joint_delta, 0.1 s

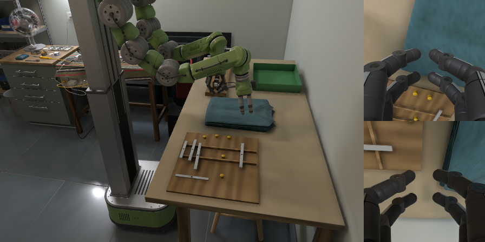R joints -2 19 23 68 137 123 49, 624 -184 163, 19 0 -98, -1 100 0, 22, tips 18 -19 146, 18 19 147, -18 19 147, -18 -19 146. L joints -27 5 33 77 116 153 -24, 475 -1 163, 0 0 -100, 97 23 0, 10, tips 18 13 147, 18 -13 146, -18 -13 147, -18 13 146. Torso joints 814. Base. Camera 529 -1318 827, -15 83 -54, 99 15 -4

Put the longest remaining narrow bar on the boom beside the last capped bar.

R499499501502499501500501t500500500i500500500m500500500r500500500 L500498501502500501499501t500500500i500499500m500500499r500500500 B494446461
